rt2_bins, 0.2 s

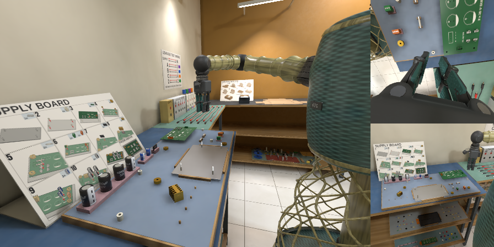R 596 -294 147, 0 0 -100, 77 -64 0, 26. Base. Camera 627 648 300, 7 -97 -24, -100 -6 -5

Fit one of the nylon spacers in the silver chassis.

0 130 127 95 129 128 128 203 128 128 128
